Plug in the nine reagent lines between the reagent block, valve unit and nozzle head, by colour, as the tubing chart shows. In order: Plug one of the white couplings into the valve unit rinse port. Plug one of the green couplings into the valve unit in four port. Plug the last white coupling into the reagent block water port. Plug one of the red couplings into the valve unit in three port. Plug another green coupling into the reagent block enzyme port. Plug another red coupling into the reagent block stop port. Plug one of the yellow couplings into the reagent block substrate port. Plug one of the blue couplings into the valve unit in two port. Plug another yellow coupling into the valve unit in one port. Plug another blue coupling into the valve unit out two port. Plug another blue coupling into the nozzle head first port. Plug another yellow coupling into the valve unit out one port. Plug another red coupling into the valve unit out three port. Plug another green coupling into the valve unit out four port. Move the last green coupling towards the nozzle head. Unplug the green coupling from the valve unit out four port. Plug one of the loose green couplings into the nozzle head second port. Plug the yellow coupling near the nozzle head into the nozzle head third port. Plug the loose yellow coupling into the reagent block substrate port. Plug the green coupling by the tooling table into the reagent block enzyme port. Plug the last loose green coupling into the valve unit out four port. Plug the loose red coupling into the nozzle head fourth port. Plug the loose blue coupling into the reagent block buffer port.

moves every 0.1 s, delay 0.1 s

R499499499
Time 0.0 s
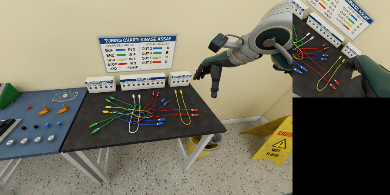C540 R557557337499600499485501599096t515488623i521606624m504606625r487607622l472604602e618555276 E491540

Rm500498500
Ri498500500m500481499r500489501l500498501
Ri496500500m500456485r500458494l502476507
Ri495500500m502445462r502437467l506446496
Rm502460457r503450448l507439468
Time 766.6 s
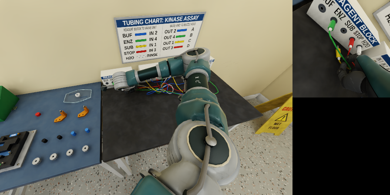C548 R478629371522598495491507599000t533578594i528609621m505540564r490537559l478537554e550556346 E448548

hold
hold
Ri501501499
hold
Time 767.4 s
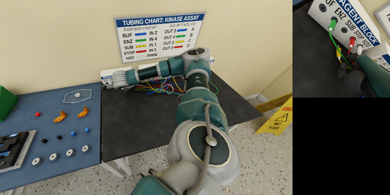C548 R477629369521597491491511599000t533578594i529610621m505540564r490537559l478537554e550556346 E448548

R499497494495500499500i500500501
R499496494496500499500i500499501
R499496494496500500500
R500497494495500500500
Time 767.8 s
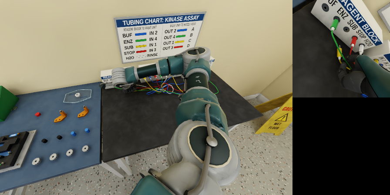C548 R477628367522596485491517598000t533578594i529610621m505540564r490537559l478537554e550556346 E448548

R500497495495500499500
R499497495495500499500
R500497494495500500500
R501497494494500500500
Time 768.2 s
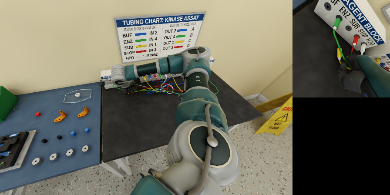C548 R477626365523595478491525597000t533578594i529610621m505540564r490537559l478537554e550555346 E448548

R501497495494500499500
R501497495493500499500
R501497495493500499500
R502497495493500499500
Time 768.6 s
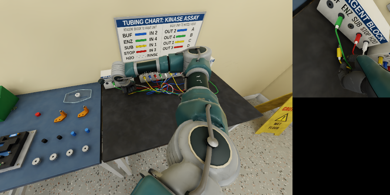C548 R477625363523592469492534594000t533578594i529611621m505540564r490537559l478537554e549555346 E448548

R502497494493500499500
R502497494493500499500
R502497495493500499500
R501497495493500499500i499497501
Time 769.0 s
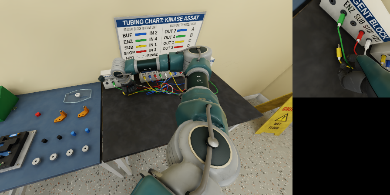C548 R478623361524588460492543590000t533578594i529611621m505540564r490537559l478537554e549555346 E448548

R501497494493500499500
R501497494493500499500
R502497494493500499500
R502497494493500499500i500497501
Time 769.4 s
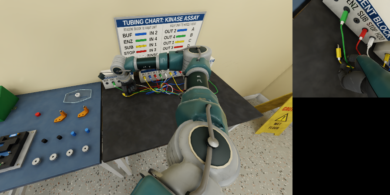C548 R478622359525584451493552585000t533578594i529610621m505540564r490537559l478537554e549555346 E448548

R501497495494500500500
hold
Ri499498501
Ri499500501
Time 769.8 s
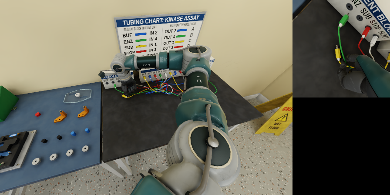C548 R478621358525581447492556582000t533578594i529608622m505540564r490537559l478537554e549555346 E448548

Ri500502500
hold
hold
Ri501502499
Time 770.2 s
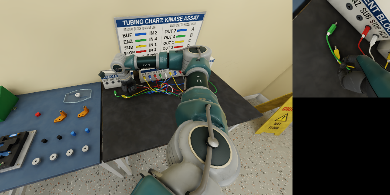C548 R478621358525581447493556582000t533578594i528609622m505540564r490537559l478537554e549555346 E448548

hold
Ri501502499
hold
hold
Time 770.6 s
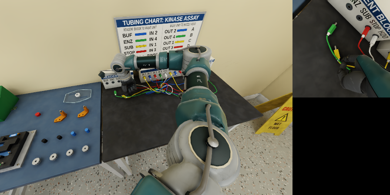C548 R478621358525581447493556582000t533578594i529610621m505540564r490537559l478537554e549555346 E448548

hold
Ri500500499
hold
R501500499501500500500
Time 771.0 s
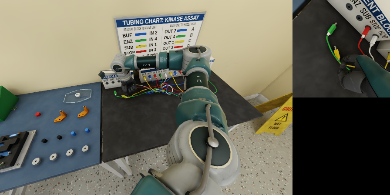C548 R478621358525581447492556582000t533578594i529610621m505540564r490537559l478537554e549555346 E448548

R501500498505500500500i500500501
R500499498510500501500
R500497497513500501500i500499501
R501495497514500501500
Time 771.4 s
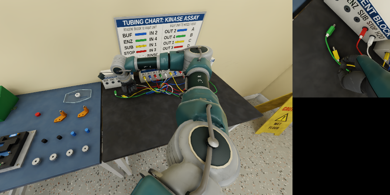C548 R478621358525587457492546589000t533578594i529610621m505540564r490537559l478537554e550554346 E448548

R501492496515500501500
R501489495516500502500
R503486494516501502500
R506483493515502503500
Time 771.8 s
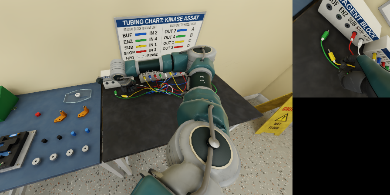C548 R479618358522595478492524597000t533578594i529610622m505540564r490537559l478537554e553554345 E448548

R511478491511504504500
R515475489506506504500
R515477489504506504500
R512482491503505503500
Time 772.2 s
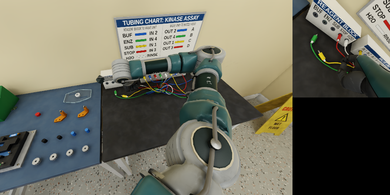C548 R484608355515598489498512599000t533578594i529610622m505540564r490537559l478537554e560553342 E448548

R506489495
hold
hold
hold
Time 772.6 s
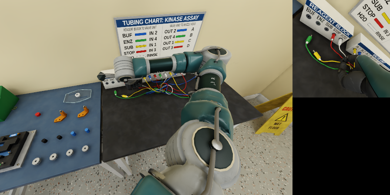C548 R485606354514598489500511599000t533578594i529610622m505540564r490537559l478537554e561553341 E448548

R501500498
hold
B497498497
B489493490
B478485481
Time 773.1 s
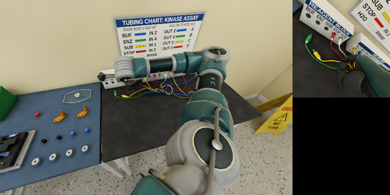C548 R486606354514598489500511599000t533578594i529610622m505540564r490537559l478537554e563553341 E448548

B467478471
B457472463
B450468457
B447466455
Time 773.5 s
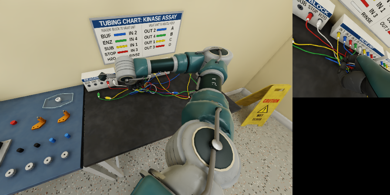C548 R487606353514598489500511599000t533578594i529610622m505540564r490537559l478537554e563553341 E448548

B446466454
B447467455
B451470458
B458473463
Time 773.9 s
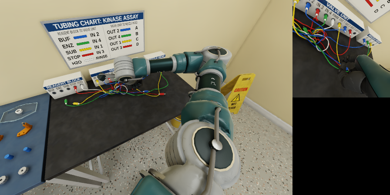C548 R485606353514598489500511599000t533578594i529610622m505540564r490537559l478537554e561553341 E448548

B466478470
B476484479
B488492489
hold
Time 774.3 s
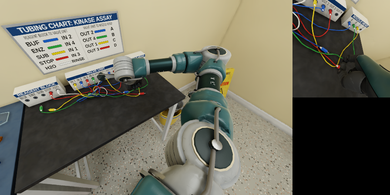C548 R485606353513599489500511599000t533578594i529610622m505540564r490537559l478537554e559553342 E448548

hold
hold
hold
hold
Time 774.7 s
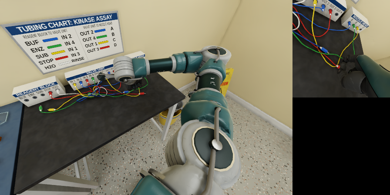C548 R486606354514598489500511599000t533578594i529610622m505540564r490537559l478537554e562553341 E448548

hold
hold
hold
E503499
E519498
